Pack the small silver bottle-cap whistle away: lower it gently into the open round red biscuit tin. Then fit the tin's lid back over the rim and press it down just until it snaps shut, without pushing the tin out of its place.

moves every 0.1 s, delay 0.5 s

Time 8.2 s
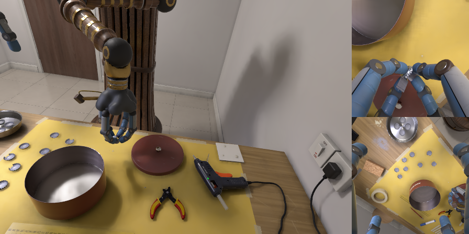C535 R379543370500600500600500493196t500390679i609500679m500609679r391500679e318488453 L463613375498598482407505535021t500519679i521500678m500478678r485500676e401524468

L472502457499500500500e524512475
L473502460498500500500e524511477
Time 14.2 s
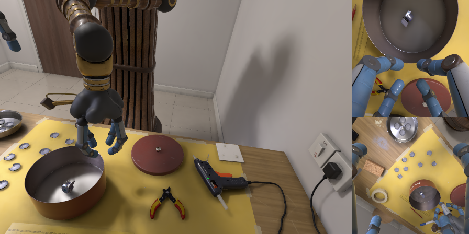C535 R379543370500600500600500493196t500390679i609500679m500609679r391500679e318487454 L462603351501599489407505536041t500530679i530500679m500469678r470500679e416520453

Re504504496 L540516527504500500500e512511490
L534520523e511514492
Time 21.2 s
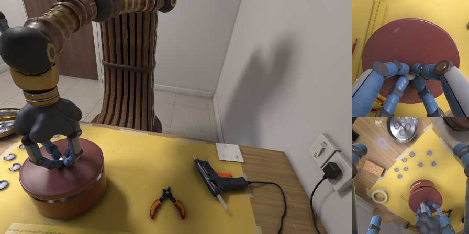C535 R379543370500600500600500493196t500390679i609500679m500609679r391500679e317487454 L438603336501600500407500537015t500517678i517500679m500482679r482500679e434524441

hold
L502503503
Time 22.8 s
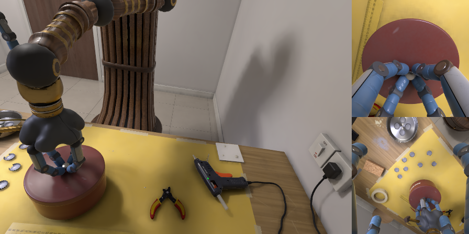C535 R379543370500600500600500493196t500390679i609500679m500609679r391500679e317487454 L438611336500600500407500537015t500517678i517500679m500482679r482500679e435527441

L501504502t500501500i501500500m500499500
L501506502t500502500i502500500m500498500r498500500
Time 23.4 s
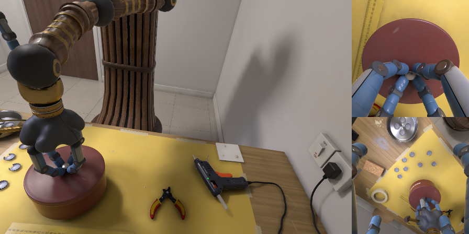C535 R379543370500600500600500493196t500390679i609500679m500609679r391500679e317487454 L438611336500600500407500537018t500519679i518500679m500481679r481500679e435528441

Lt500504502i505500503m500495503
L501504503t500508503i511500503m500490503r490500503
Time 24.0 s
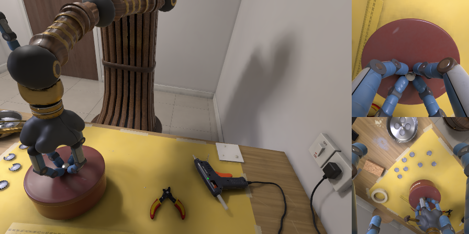C535 R379543370500600500600500493196t500390679i609500679m500609679r391500679e318487453 L438611336500600500407500537020t500520677i519500677m500481677r480500677e436528441

L504456514t500502500i503500500m500497500r497500500e488476507
L507457523t500498500i499500500m500501500r501500500e479478514
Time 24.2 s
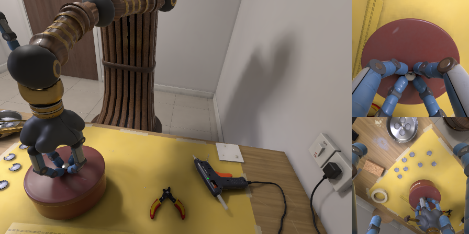C535 R379543370500600500600500493196t500390679i609500679m500609679r391500679e318487454 L438611336500600500407500537026t500523678i522500678m500478678r477500678e436528441

L509464532e473479520
L511472538
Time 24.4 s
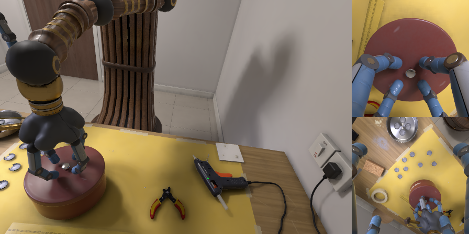C535 R379543370500600500600500493196t500390679i609500679m500609679r391500679e318487454 L439608336500600500407500537059t500540679i539500680m500461680r462500679e435527441

L511478536i499500500
L510482531
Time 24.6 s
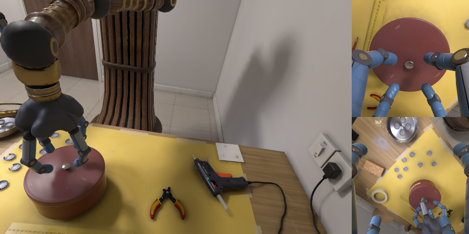C535 R379543370500600500600500493196t500390679i609500679m500609679r391500679e317487454 L439599338500600499407500537074t500547679i546500679m500454679r454500679e432522443

L508488523
L505491515
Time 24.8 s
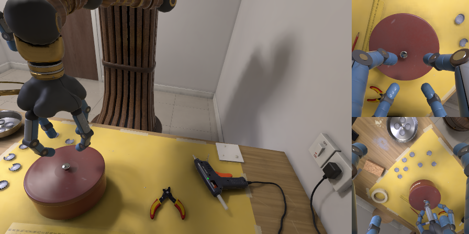C535 R379543370500600500600500493196t500390679i609500679m500609679r391500679e317487454 L440590344500600499407500537071t500545679i546500679m500454679r455500679e425516447

L503495508
hold
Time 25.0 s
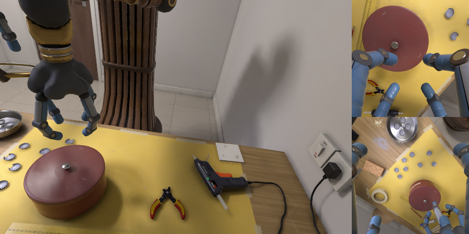C535 R379543370500600500600500493196t500390679i609500679m500609679r391500679e318487454 L442584352499600499407500537071t500545679i545500679m500455679r455500679e417511453

hold
hold
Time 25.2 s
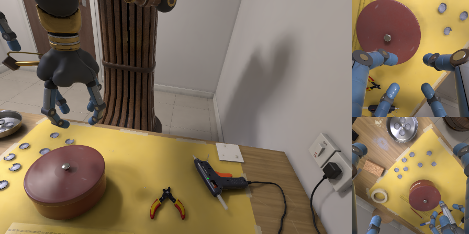C535 R379543370500600500600500493196t500390679i609500679m500609679r391500679e318487454 L443581358499600499407500537071t500545679i545500679m500455679r455500679e411509458

hold
hold
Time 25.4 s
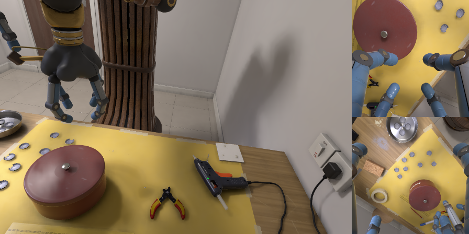C535 R379543370500600500600500493196t500390679i609500679m500609679r391500679e318487454 L444579361500600499407500537071t500545679i545500679m500455679r455500679e409508460

hold
hold
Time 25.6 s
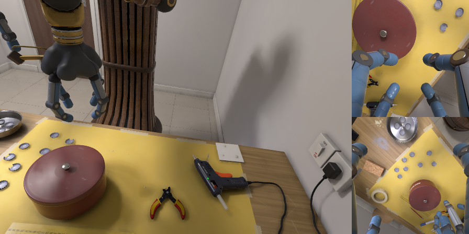C535 R379543370500600500600500493196t500390679i609500679m500609679r391500679e318487454 L444579361500600500407500537071t500545679i545500679m500455679r455500679e409508461

hold
hold
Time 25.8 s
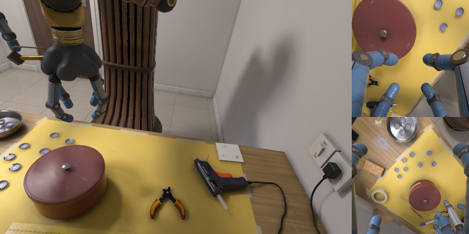C535 R379543370500600500600500493196t500390679i609500679m500609679r391500679e318487454 L444579361500600500407500537071t500545679i545500679m500455679r455500679e409508460

hold
hold
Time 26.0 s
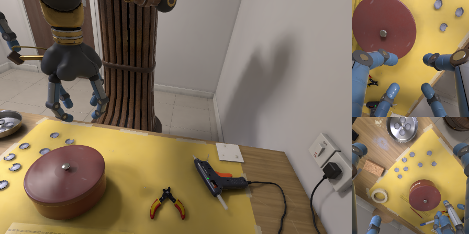C535 R379543370500600500600500493196t500390679i609500679m500609679r391500679e318487454 L444579361500600500407500537071t500545679i545500679m500455679r455500679e409508460

hold
hold
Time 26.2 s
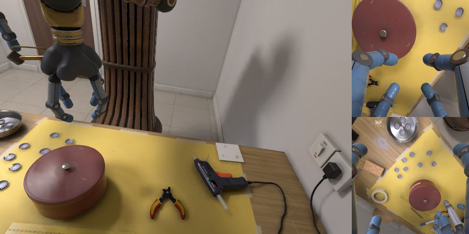C535 R379543370500600500600500493196t500390679i609500679m500609679r391500679e318487454 L444579361500600500407500537071t500545679i545500679m500455679r455500679e409508460

hold
hold
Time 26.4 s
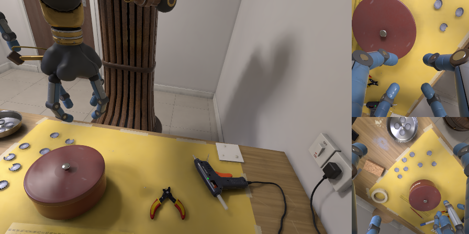C535 R379543370500600500600500493196t500390679i609500679m500609679r391500679e318487454 L444579361500600500407500537071t500545679i545500679m500455679r455500679e409508460

hold
hold
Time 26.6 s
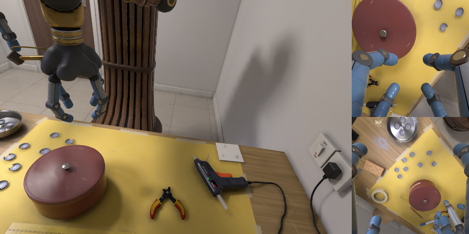C535 R379543370500600500600500493196t500390679i609500679m500609679r391500679e318487454 L444579361500600500407500537071t500545679i545500679m500455679r455500679e409508460

hold
hold
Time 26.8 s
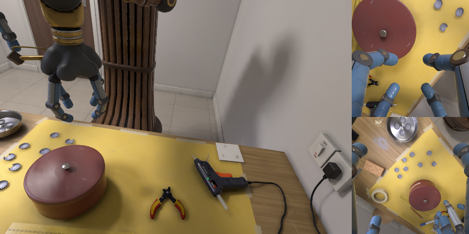C535 R379543370500600500600500493196t500390679i609500679m500609679r391500679e318487454 L444579361500600500407500537071t500545679i545500679m500455679r455500679e409508460

hold
hold
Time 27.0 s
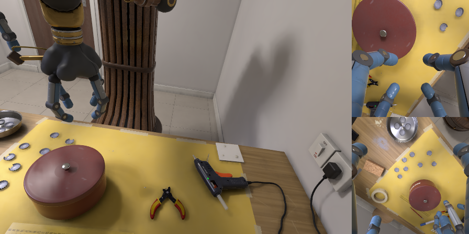C535 R379543370500600500600500493196t500390679i609500679m500609679r391500679e318487454 L444579361500600500407500537071t500545679i545500679m500455679r455500679e409508460

done
